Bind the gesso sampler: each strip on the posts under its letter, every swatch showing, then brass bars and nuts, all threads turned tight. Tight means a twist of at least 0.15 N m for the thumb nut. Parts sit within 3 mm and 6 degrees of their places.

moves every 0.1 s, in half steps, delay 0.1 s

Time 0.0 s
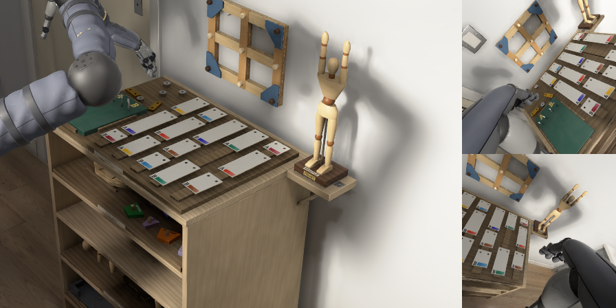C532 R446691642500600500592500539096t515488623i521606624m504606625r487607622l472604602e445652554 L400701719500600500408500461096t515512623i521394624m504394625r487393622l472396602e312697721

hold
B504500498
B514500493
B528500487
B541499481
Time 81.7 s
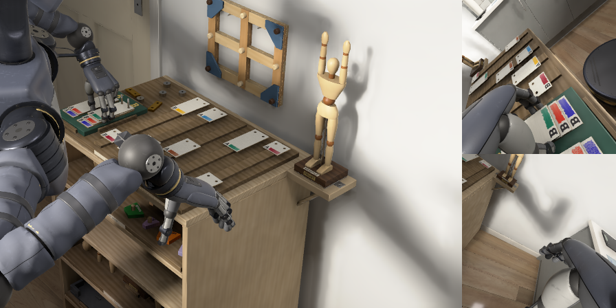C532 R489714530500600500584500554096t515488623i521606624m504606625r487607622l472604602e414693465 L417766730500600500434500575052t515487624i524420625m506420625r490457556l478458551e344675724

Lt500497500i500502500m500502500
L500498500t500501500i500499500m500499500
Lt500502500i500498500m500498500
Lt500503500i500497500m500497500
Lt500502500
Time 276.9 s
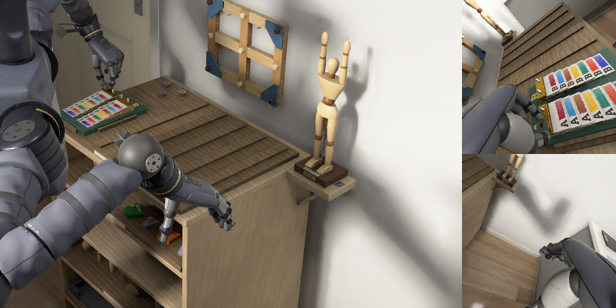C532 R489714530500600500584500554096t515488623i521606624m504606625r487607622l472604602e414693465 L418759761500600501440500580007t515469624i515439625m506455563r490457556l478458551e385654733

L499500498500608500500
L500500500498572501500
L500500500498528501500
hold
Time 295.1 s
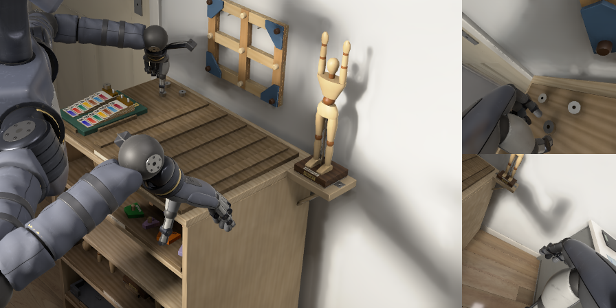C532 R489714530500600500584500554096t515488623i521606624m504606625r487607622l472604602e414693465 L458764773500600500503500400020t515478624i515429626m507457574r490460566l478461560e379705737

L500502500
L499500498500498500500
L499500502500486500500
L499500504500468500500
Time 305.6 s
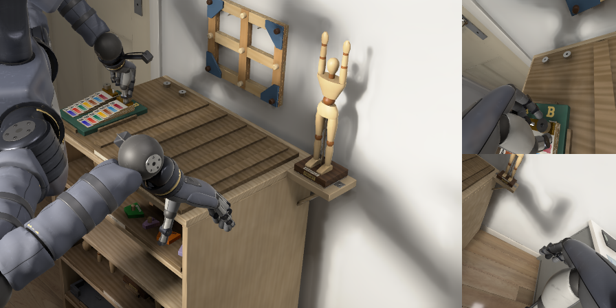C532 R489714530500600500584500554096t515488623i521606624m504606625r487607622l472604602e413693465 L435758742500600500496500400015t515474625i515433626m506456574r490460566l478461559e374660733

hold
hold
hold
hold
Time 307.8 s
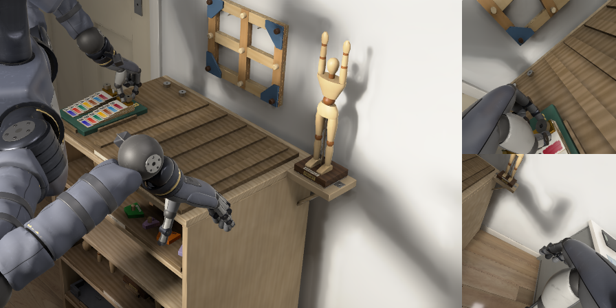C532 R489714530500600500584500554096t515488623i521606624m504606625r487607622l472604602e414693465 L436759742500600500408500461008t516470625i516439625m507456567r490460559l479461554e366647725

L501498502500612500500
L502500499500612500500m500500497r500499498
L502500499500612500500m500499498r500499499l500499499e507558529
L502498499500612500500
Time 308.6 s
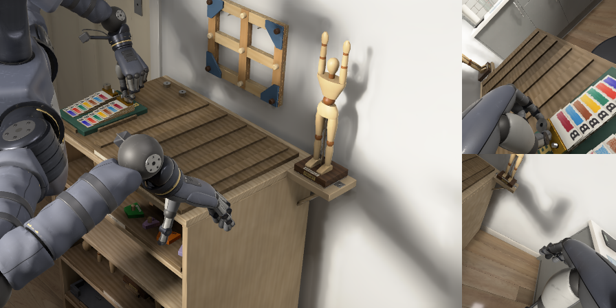C532 R489714530500600500584500554096t515488623i521606624m504606625r487607622l472604602e413693465 L436759742500600500469500595008t516470624i516438625m507455563r490458556l478459551e371672736

hold
L500498500500504500500
Lt500480494i503520493r499499499
Lt500485495i502515495
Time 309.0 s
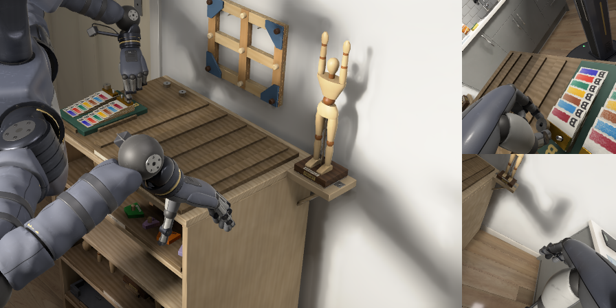C532 R489714530500600500584500554096t515488623i521606624m504606625r487607622l472604602e413693465 L436759742500600500479500598008t516469624i516438625m507455563r490458556l478459551e372675737

Lt501495499i501505499r501500500
L502498499500492500500t500501500i500499500r501501500
L502500499500454500500t500502500i500498500
L502500499500412500500t500503500i500497500
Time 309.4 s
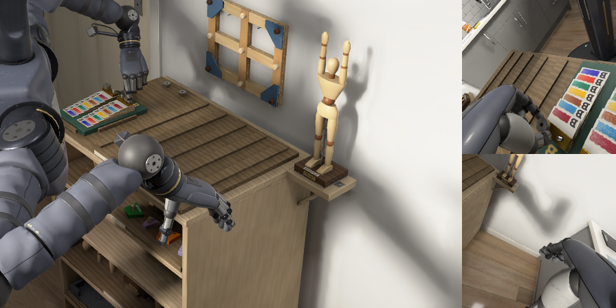C532 R489714530500600500584500554096t515488623i521606624m504606625r487607622l472604602e413693465 L437759742500600500456500590011t516472625i515436625m507455563r491458556l478459551e371671736

L500498500500392500500i500496500
L498498501500388500500i500498500
L499500502500388500500
L499500502502388499500t501500499
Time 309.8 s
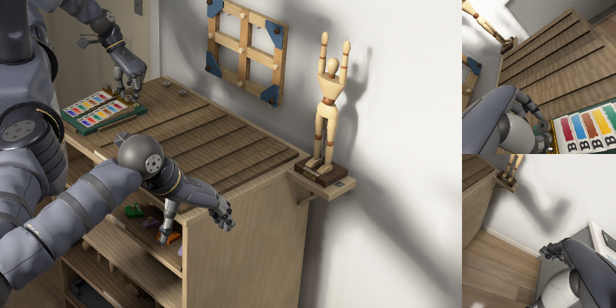C532 R489714530500600500584500554096t515488623i521606624m504606625r487607622l472604602e414693465 L437758742500600500407500538015t516473625i516433626m507455563r491458556l478459551e365656729

L498500501502388499500
L498500499500390500500m500500501r500500501
L500500500500390500500e525472493
L501500502502390499500m500501502r500500501l500501501e536484502
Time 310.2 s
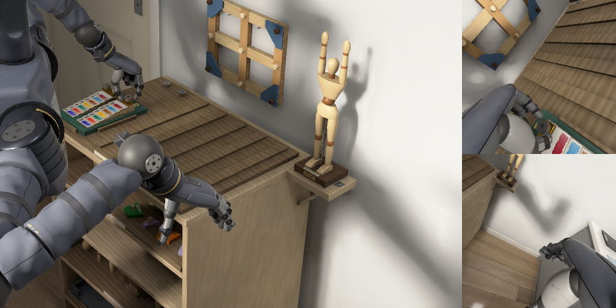C532 R489714529500600500584500554096t515488623i521606624m504606625r487607622l472604602e414693465 L436758742500600499415500447015t516474624i516433626m507455564r491458557l478459551e367647725

L499500502502390499500t499500501m500501504r500502502l500501504
L499500502502390499500m500501504r500502503e535528525
L498502501501390502500m500500502r499501502l501501502
L498502499501398502500m500500501r499500501l501500501
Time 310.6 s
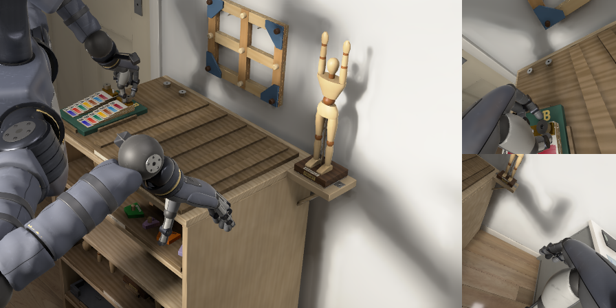C532 R489714529500600500584500554096t515488623i521606624m504606625r487607622l472604602e414693465 L436758743501600500472500404014t516474625i516433626m507456568r491460560l478460555e374652730

L499502498501436502500i500499500m500500502r500499503l501501502
Lm500500505
Lm500500505r500500504l500501503
L502498501500500500500m500501503
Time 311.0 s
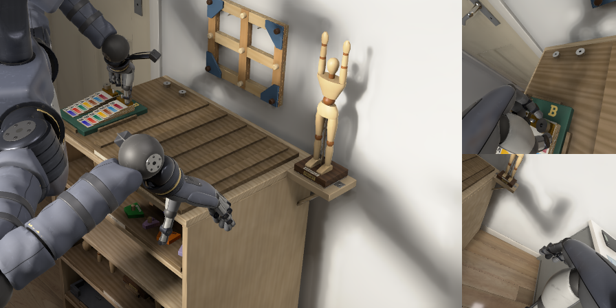C532 R489714530500600500584500554096t515488623i521606624m504606625r487607622l472604602e414693465 L436759742500600500500500400015t516474625i516432626m507457572r490460563l479461557e375660734

Lm500500502l500500502
L501500502r500500502
Lt499495500i499504500
Lt500494500i500505500
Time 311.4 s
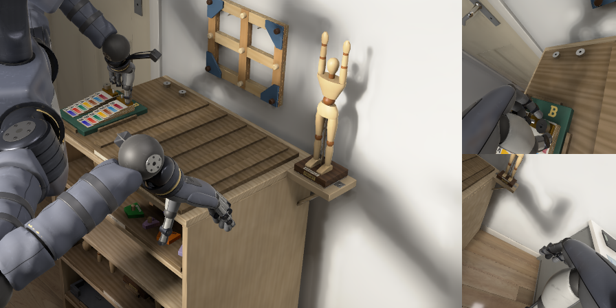C532 R489714530500600500584500554096t515488623i521606624m504606625r487607622l472604602e414693465 L436759743500600500501500400014t515473625i515433626m507457574r490460565l478461559e375660734

L500500500500502500500t500499500i500506500
Lt500500499i501506500
Lt500493498i500504499
L500500500500502500500t501484496i502510496m500500498r500500498l500500499
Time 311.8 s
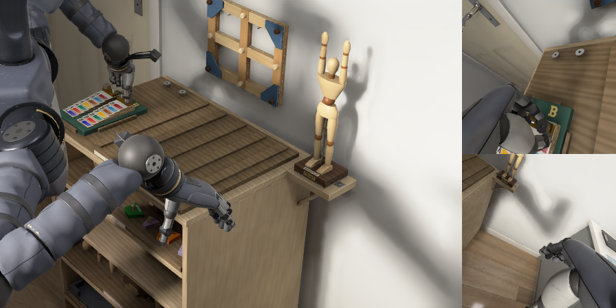C532 R489714530500600500584500554096t515488623i521606624m504606625r487607622l472604602e414693465 L436759743500600500500500400011t515473625i515438626m507457574r490460566l479461559e375660734

L500500500500510500500t502477494i503516494m500500497r500500497l501500497
L502500501501548498500t502476492i503518493m500500497
L503498503501588498500m500500497r500500497l501499497
L503498503500606500500t502478493m500500497r500500497e482430461
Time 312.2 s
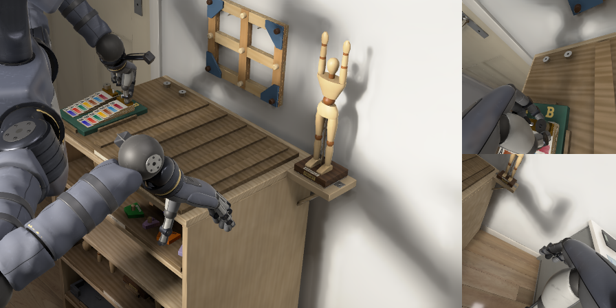C532 R489714529500600500584500554096t515488623i521606624m504606625r487607622l472604602e414693465 L436759742500600500466500406007t515470625i516439625m507456570r490460562l479461556e373652730

L503498503500610500500m500500497r500500497l500500498
L503498503500612500500m500500497r500500497l500500498
L501498502500612500500
L501498502500612500500m500500497r500499498l500499498
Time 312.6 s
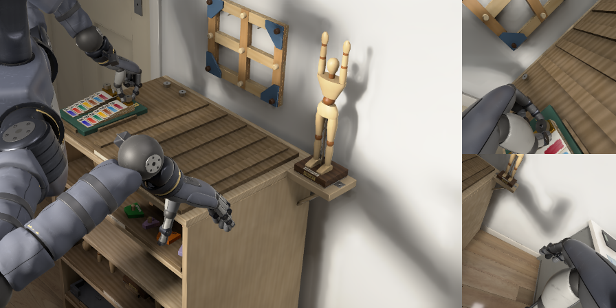C532 R489714530500600500584500554096t515488623i521606624m504606625r487607622l472604602e414693465 L436759742500600500408500461008t517470625i516439625m507456567r491460559l479460554e367647725

L501500502500612500500
L502500501499612498500m500500497r499499498l500499498e486554523
L502500501499612498500
L502500499500612500500
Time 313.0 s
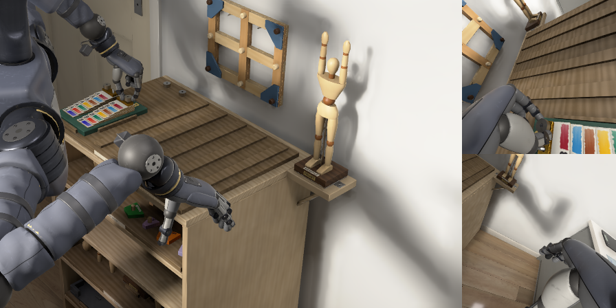C532 R489714530500600500584500554096t515488623i521606624m504606625r487607622l472604602e414693465 L436759742500600500410500543007t517470625i516439625m507456564r490459557l478459551e364657730

L502498499500612500500m499499499r500498499l500499499
L502500499500612500500
L502500499500604500500
L501498502498564501500t498479492
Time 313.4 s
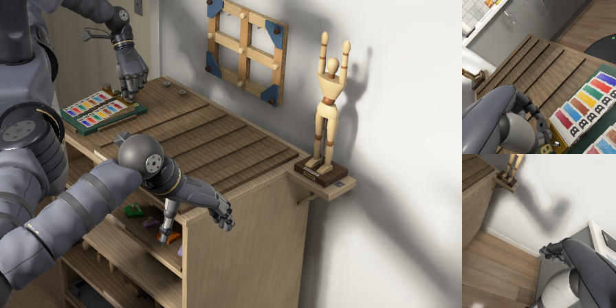C532 R489714530500600500584500554096t515488623i521606624m504606625r487607622l472604602e414693465 L436759742500600501469500595007t518469625i516439625m506455563r490457556l478458551e371672736

L501498502498522501500
L502500499500504500500
L502498499t498481494i504520493
Lt498486495i502515495
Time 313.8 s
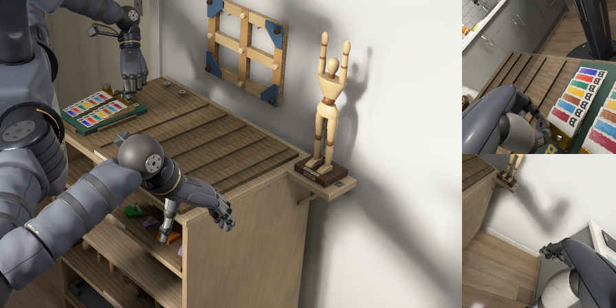C532 R489714530500600500584500554096t515488623i521606624m504606625r487607622l472604602e414693465 L436759742500600500479500598007t517468624i517438625m506455563r490457556l478458551e372675737

Lt500495499i500505499
L502498499500492500500t501500500i499499500
L502500499500454500500t501502500i500498500
L502500499500412500500t500502500i500497500e469434478
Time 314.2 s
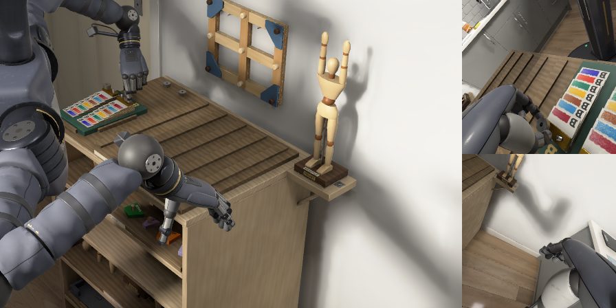C532 R489714530500600500584500554096t515488623i521606624m504606625r487607622l472604602e414693465 L437759742500600500456500590011t517471625i515435625m506455563r490457556l478458551e371672736

L500498500500392500500t500502500i500497500
L498498501500388500500i500499500
L498500501502388499500t501500499
L498500501502388499500
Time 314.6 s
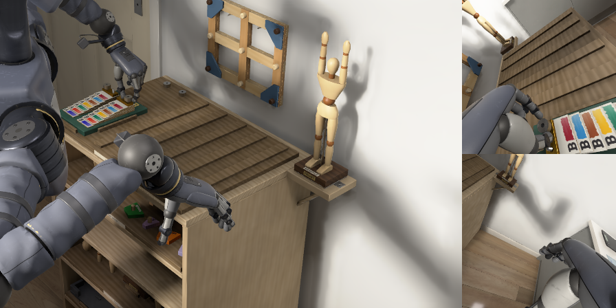C532 R489714530500600500584500554096t515488623i521606624m504606625r487607622l472604602e414693465 L437759743500600500404500528014t517474624i515434625m506455563r490457556l478458551e364656729

L498500501500388500500t500500499m500500501
L498500501500390500500
L500500500500390500500
L500500500502390499500m500500501r500501501l500501501
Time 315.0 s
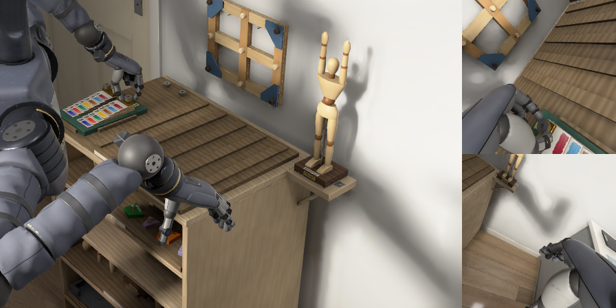C532 R489714530500600500584500554096t515488623i521606624m504606625r487607622l472604602e414693465 L436758743500600499410500456015t517474624i515434625m506455563r490457556l478458551e367646725

L500500500502390499500t500500501e541502513
L498502501500390500500
L498502501500390500500m500500502r500500502l501500501
L498502501501398502500i500499500m500501503l501501502e522574539
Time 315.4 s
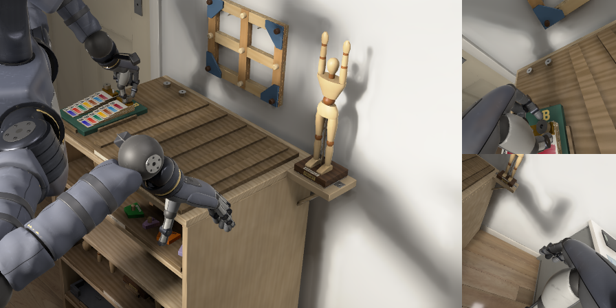C532 R489714529500600500584500554096t515488623i521606624m504606625r487607622l472604602e414693465 L436759743501600500472500404015t517474625i515434625m506455564r490458557l478459552e374652730

L499502498501436502500t499500500m500502503r500501502l501501503
Lm500502504r500502503l500501504
Lm500501504r500502504l500501504
L500498500500500500500t499500500m500500502r500502503l500501504
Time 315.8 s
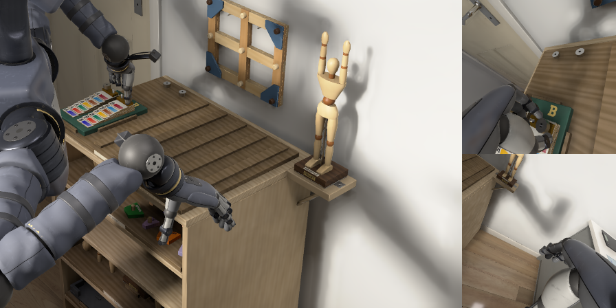C532 R489714530500600500584500554096t515488623i521606624m504606625r487607622l472604602e414693465 L436759742500600500500500400014t516474625i516432625m506458569r490460561l478460556e376659734

Lm500500502r500500502
Lm500500502r500500502
Lt499495500i499504500m500499504r500499503l501500501
Lt500494500i500505500
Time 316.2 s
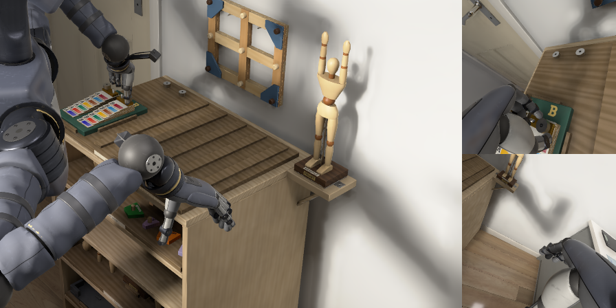C532 R489714530500600500584500554096t515488623i521606624m504606625r487607622l472604602e414693465 L436759742500600500500500400013t515473625i515433626m506458572r490461564l478461559e376659733

Lt500494500i500505500
L501500502500502500500t500500499i501506500m500499501
L501500502t500495499i500504499
L501500502500502500500t501487496i502510496m500500498r500500498l500500499
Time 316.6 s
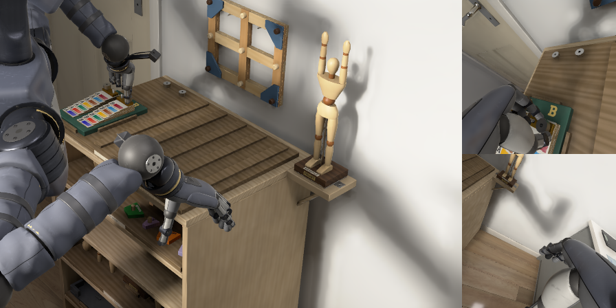C532 R489714530500600500584500554096t515488623i521606624m504606625r487607622l472604602e414693465 L436759742500600500500500400010t515472625i516438626m506457574r490460566l479461559e376659733

L500500500500510500500t502478494i503516494m500500497r500500497l500500497
L502498501502548499500t502477492i503518493m500500497
L503498503502588499500m500500497r500500497l501499497
L503498503500606500500i502517494m500500497r500500497
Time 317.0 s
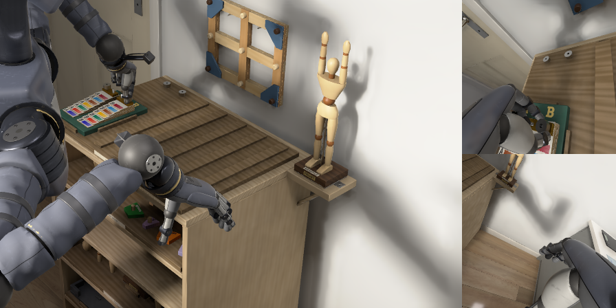C532 R489714529500600500584500554096t515488623i521606624m504606625r487607622l472604602e414693465 L436759742500600500466500406007t515470625i516439625m506456570r490460562l479461556e374651730

L503498503500610500500m500500497r500500497l501499498
L502498501499612498500m500500497r500500497l500500498
L502498501500612500500
L501498502500612500500i503516494m500500497r500499498l500500498
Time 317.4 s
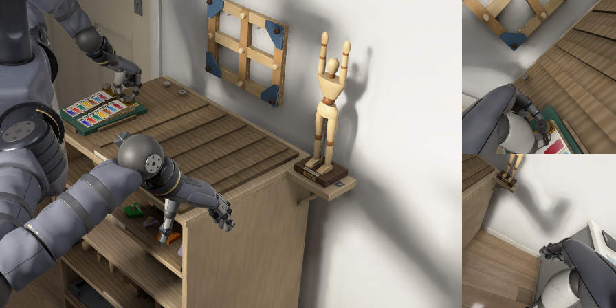C532 R489714530500600500584500554096t515488623i521606624m504606625r487607622l472604602e414693465 L436759742500600500408500461007t515470625i516440625m506456567r491460559l479460553e367647725

L502498499500612500500
L502500499500612500500t502478493m500500497r499499498l500499498e486554523
L502500499500612500500
L502498499500612500500
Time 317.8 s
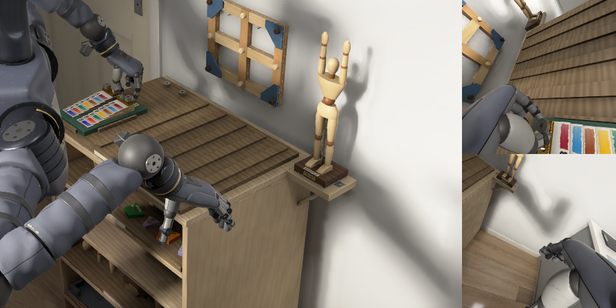C532 R489714530500600500584500554096t515488623i521606624m504606625r487607622l472604602e413693465 L436759742500600501410500543007t516469625i516439625m507456564r490459557l479459551e364658730

L502498499498612501500m500499499r500498499l500499499
L502500499498612501500
L502500499500604500500
L500498500500564500500
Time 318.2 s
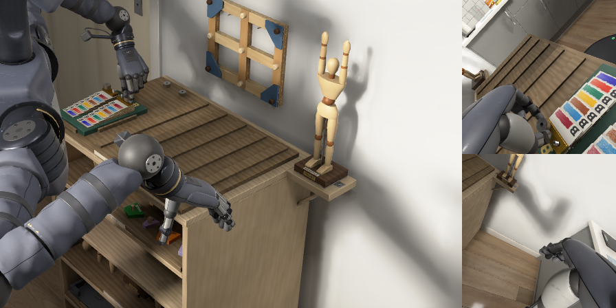C532 R489714530500600500584500554096t515488623i521606624m504606625r487607622l472604602e413693465 L436759742500600500469500595007t517469624i516438625m507455563r490457556l478458550e371673736

L500498500500524500500
Lt500480493i503519493
hold
hold
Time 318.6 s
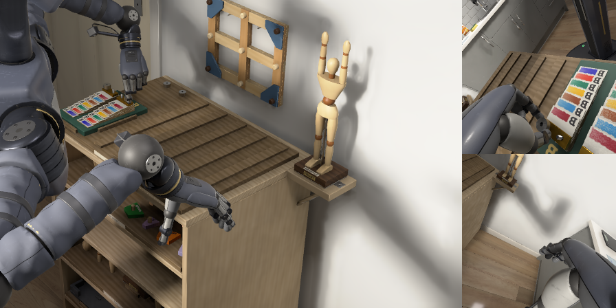C532 R489714530500600500584500554096t515488623i521606624m504606625r487607622l472604602e413693465 L436759742500600500479500598007t516468624i516438625m507455563r490457556l478458550e372676737

hold
L499498498
L499498496
hold
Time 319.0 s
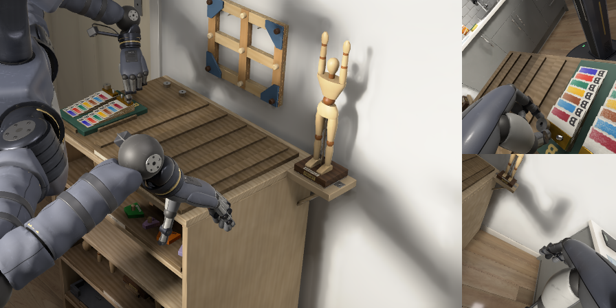C532 R489714530500600500584500554096t515488623i521606624m504606625r487607622l472604602e414693465 L436759742500600500479500598007t516468624i517438625m507455563r490457556l478458550e372675737

hold
Lt501490497i501510497
L501496498500492500500t501500500i500500501
L501498498500452500500t500501500i500498500
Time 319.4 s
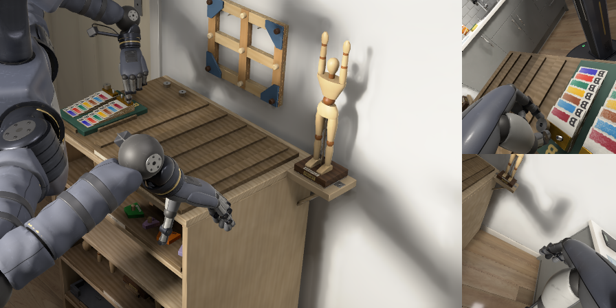C532 R489714530500600500584500554096t515488623i521606624m504606625r487607622l472604602e414693465 L436759742500600500472500596010t516471625i516437626m507455563r490457556l478458550e372675737

L500498500500412500500t500502500i500497500
L498498501500392500500t500502499i500496499e462426470
L498498501500388500500t501502500
L498500501499388498500t501501500i500498500
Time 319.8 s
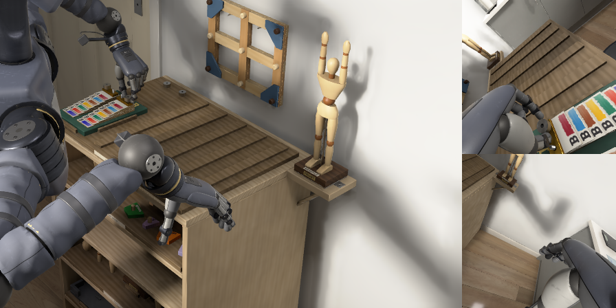C532 R489714530500600500584500554096t515488623i521606624m504606625r487607622l472604602e414693465 L436758742500600500418500557014t515474624i516434625m507455563r490457556l478458550e365660731

L499500502500388500500t501501500m500500501
L499500502500388500500t500501500m500501505r500503503l500501501
L498500501500388500500t499500500i499500500m500502507r500502506l501502505
L500498500502390499500m500501507r500501505l500502504
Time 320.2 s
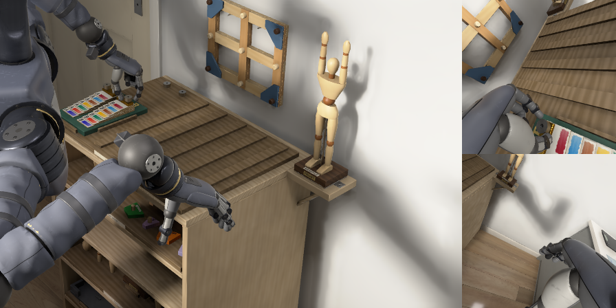C532 R489714530500600500584500554096t515488623i521606624m504606625r487607622l472604602e414693465 L436758742500600499403500476015t516474625i516433625m507457567r490460559l478460552e365648726

L501500502502390499500m500500506r500500503l501501506
L499500502502390499500m500500502r500500502e550498513
L499502502500390500500m500500502r500500502l501500504
L498502501501390502500m500500502r500500502l500500502
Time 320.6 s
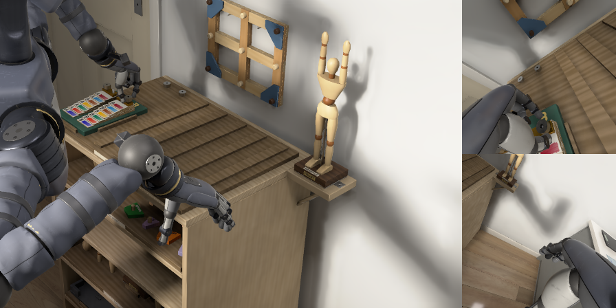C532 R489714530500600500584500554096t515488623i521606624m504606625r487607622l472604602e413693465 L436758742501600500462500407014t515474625i516433625m507457573r490459563l479461559e374647728

L498502499501398502500r500500502e522572539
L498500499501436502500r500500502
Lr500500502
hold
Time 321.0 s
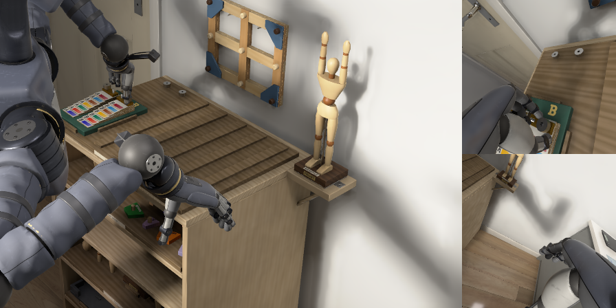C532 R489714530500600500584500554096t515488623i521606624m504606625r487607622l472604602e413693465 L435759742500600500500500400015t515474625i516433625m507457574r490460565l479461559e377657733

L502500499500500500500
L502500501
hold
hold
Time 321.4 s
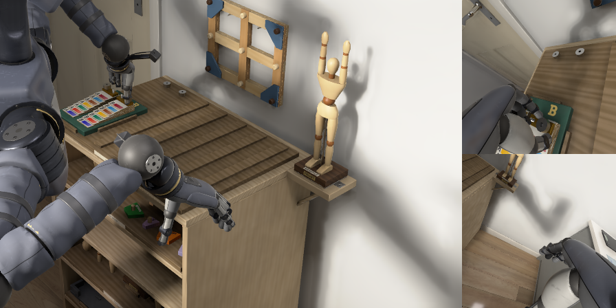C532 R489714530500600500584500554096t515488623i521606624m504606625r487607622l472604602e413693465 L436759742500600500500500400015t515474625i516433625m507457574r490460566l479461559e377658733

hold
hold
L498500501
hold
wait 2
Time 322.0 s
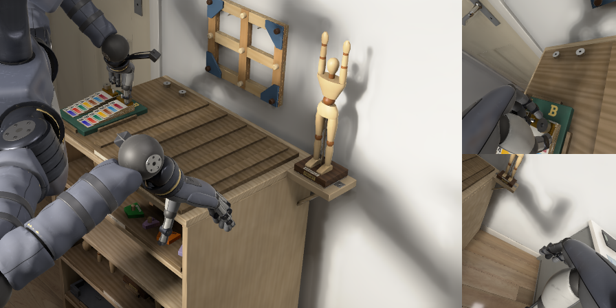C532 R489714530500600500584500554096t515488623i521606624m504606625r487607622l472604602e413693465 L435759742500600500500500400015t515474625i516433625m507457574r490460566l479461559e377657733

Lt500494500i500505500
hold
L500500500500502500500t500494500i500505500
Lt500498500i500501500
L501500502t501491498i501508498m500500499r500500499
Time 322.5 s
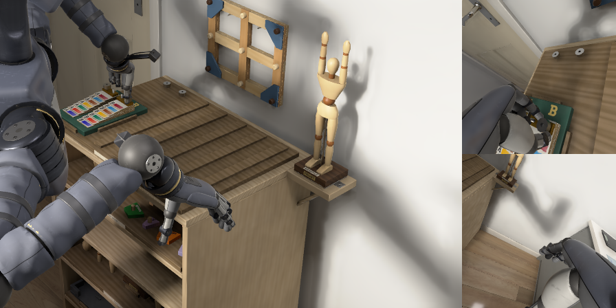C532 R489714530500600500584500554096t515488623i521606624m504606625r487607622l472604602e413693465 L435758742500600500499500400010t515471625i515436626m507457574r490460566l479461559e377657733

L501500502500510500500t501484495i502515495m500500497r500500497l500500497
L503500503502548499500t502478492i503520492l501500497
L503500503502588499500i503519493m500500497r500500497
L502498501500606500500i503517494m500500497r500500497l501499498
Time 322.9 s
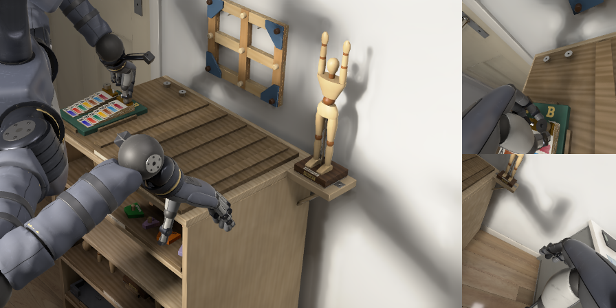C532 R489714530500600500584500554096t515488623i521606624m504606625r487607622l472604602e413693465 L436759742500600501466500406008t514470625i516439625m507457571r490460563l479461557e375650730

L502498501500610500500m500500497l500500498
L502498501499612498500t504479493m500500497r500500497l500500498
L502498499500612500500m500500497l500500498
L502500499500612500500m500500497r500499497l500499498
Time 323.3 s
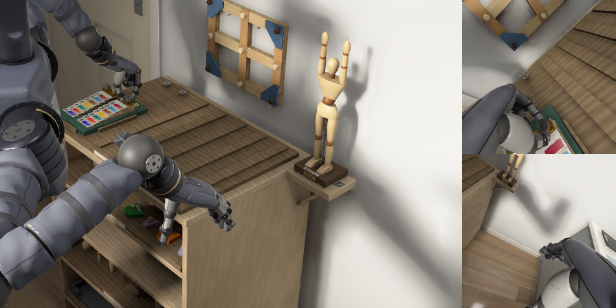C532 R489714530500600500584500554096t515488623i521606624m504606625r487607622l472604602e414693465 L436759743500600501404500472008t515470625i516439625m507457567r490460559l479460554e367647725

L501500498500612500500
L501500498500610500500m500500497r499499498l500499498e483558522
L501500498498610501500
L501498498498610501500
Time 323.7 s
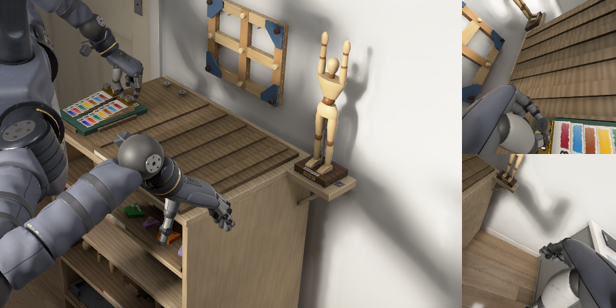C532 R489714530500600500584500554096t515488623i521606624m504606625r487607622l472604602e413693465 L436759743500600501410500543007t515470624i516439625m507457564r490459557l478459552e363658730

L501500496498610501500t502479493m500498499r500499499l500499499
L498500494499610502500
L496500495499602502500t501482494i503515494r500498499
L495500497499564502500t502480493i503517493
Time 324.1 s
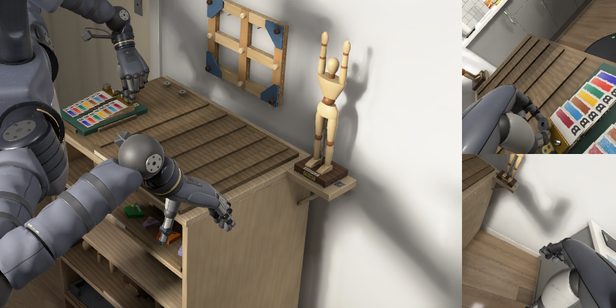C532 R489714530500600500584500554096t515488623i521606624m504606625r487607622l472604602e413693465 L437759742501600501469500595008t515469624i516438625m507455562r490458556l478458551e371674736

Lt502482494i503516494
Lt502485495i502514495
Lt503483495i503517495
Lt502486496i502514496
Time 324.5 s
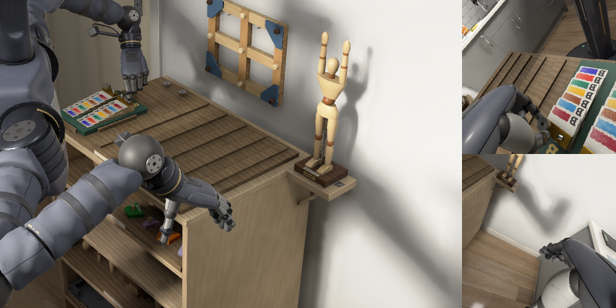C532 R489714530500600500584500554096t515488623i521606624m504606625r487607622l472604602e413693465 L436759742500600500479500598008t514468624i515437625m507455563r490457556l478458551e372677737

Lt501495499i501505499
L498498499500490500500t500501500i500499500
L498500499500452500500t500502500i500498500
L499500498500412500500t500503500i500497500e466432477
L498498499500392500500
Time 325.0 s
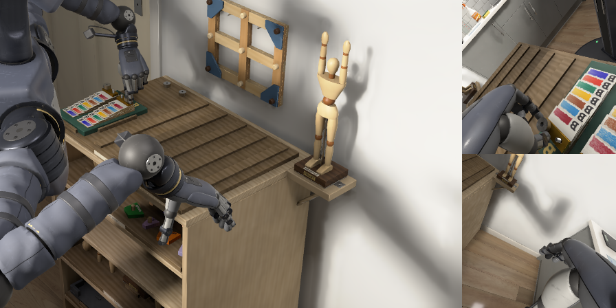C532 R489714530500600500584500554096t515488623i521606624m504606625r487607622l472604602e414693465 L436759742500600501449499586012t514471624i515435625m507455563r490457556l478458551e368669735

L498496501499386498500i501499500
L498498501499384498500t501502500i500500499m500501503r500502502l500501502
L498500501500384500500m500501505r500502504l500502504
L498500501500386500500i499499500m500501505r500501504
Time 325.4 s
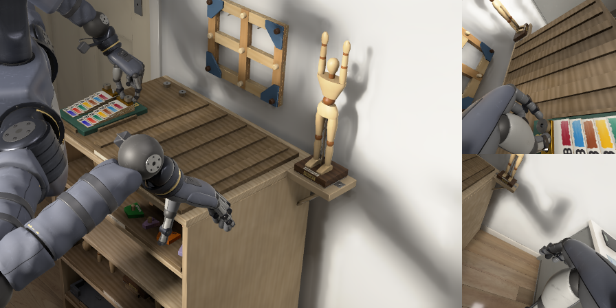C532 R489714530500600500584500554096t515488623i521606624m504606625r487607622l472604602e414693465 L436759742500600500402500518014t514474624i515434625m507456565r490459558l478459553e363654728

L498498501500388500500m499501505r500501504l501501504
L501498502499388498500m499501505r500501504l501501504
L499500502500388500500m500500505r500501505l501501504e552474501
L498500501500388500500m500500502r500500502l500500502
